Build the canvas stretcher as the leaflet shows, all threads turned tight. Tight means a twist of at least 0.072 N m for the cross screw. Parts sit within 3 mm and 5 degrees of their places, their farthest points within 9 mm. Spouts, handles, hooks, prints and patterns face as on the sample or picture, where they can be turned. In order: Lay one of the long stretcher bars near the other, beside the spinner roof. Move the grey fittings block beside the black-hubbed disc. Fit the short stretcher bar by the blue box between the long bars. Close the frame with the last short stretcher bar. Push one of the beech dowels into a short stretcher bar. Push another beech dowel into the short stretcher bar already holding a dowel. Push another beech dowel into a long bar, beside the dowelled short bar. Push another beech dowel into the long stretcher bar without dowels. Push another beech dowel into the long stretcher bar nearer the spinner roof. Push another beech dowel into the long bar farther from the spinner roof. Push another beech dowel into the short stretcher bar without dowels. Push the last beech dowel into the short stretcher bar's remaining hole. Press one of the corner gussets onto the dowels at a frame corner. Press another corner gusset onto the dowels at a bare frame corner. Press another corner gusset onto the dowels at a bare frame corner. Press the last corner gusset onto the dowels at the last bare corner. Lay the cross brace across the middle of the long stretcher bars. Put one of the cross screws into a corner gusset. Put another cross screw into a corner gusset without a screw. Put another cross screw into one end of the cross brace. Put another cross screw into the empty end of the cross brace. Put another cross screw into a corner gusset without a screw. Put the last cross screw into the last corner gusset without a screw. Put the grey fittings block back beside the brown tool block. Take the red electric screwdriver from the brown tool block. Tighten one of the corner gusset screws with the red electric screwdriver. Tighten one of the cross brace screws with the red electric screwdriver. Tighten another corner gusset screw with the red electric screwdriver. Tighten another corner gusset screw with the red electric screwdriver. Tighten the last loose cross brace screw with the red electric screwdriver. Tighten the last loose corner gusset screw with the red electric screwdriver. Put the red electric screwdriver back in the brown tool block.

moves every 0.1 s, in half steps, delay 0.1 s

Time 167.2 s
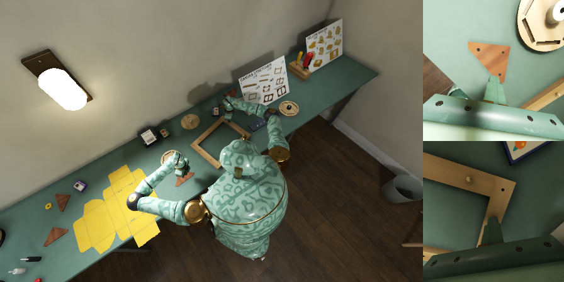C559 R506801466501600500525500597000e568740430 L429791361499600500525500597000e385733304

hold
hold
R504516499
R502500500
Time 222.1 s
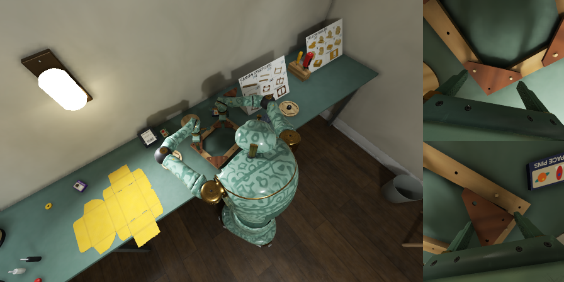C559 R495796459502600501501499600087e565735453 L448794421500600501502501400108e416719358

R501512496
R500504498500500500500
hold
hold
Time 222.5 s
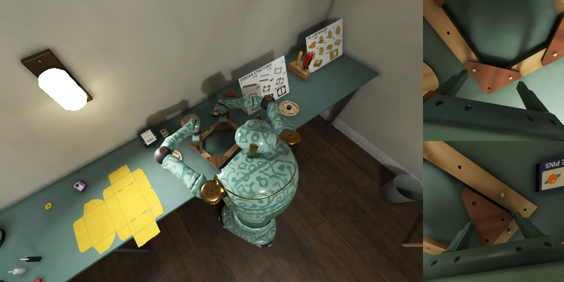C559 R495799458502600501498499600087e566737453 L448794420500600501502501400108e416719358

hold
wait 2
R500500520
R500500543
R499500559
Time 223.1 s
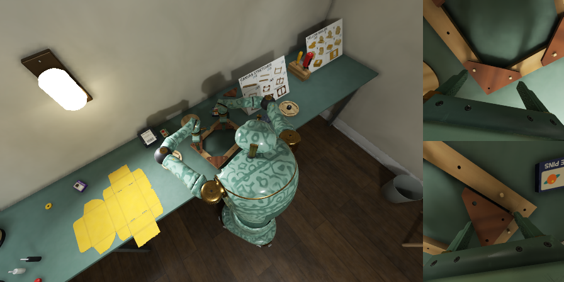C559 R495799460502600501498499600087e566737453 L448794420500600501502501400108e416719358

R499500561
R498504545
R500510522
R501512508
